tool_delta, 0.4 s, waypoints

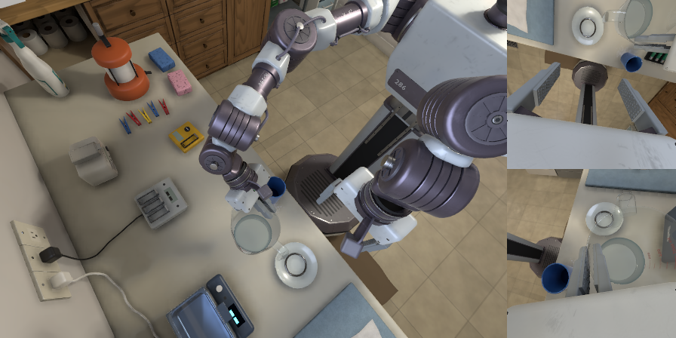R 95 622 154, 58 71 -40, -50 -8 -86, 8. L 211 470 106, 0 100 0, -60 0 80, 104. Camera 760, 7 91 41, 100 -7 0

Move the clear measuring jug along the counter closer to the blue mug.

R493499507499500499492 L500500500500500500500
